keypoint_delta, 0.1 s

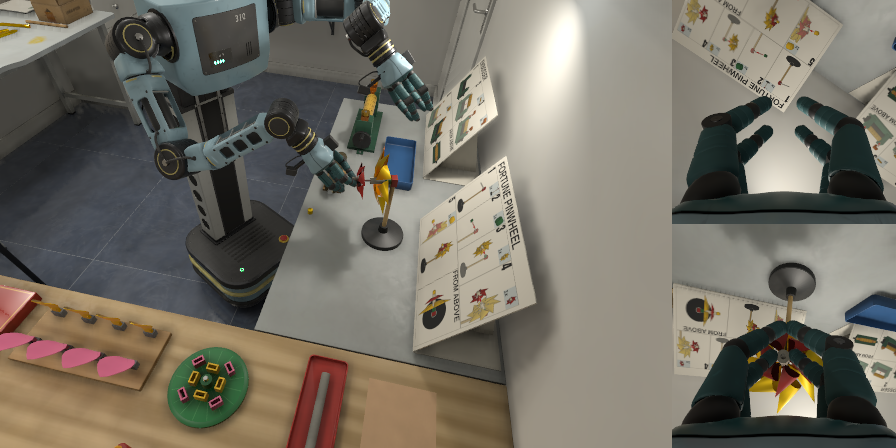R 58 584 694, 68 73 -6, -2 11 99, 0, tips 19 -4 131, 19 9 131, -19 13 131, -19 -15 131. L 216 422 771, 64 68 -36, -4 51 86, 25, tips 19 21 131, 19 -20 131, -19 -21 131, -19 21 131. Base. Camera 1535, 4 73 69, 100 -6 0

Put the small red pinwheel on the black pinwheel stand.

R507500501t500503499i500497499m500494498r500505498 L500500500i500500500m500500500r500500500 B500500500
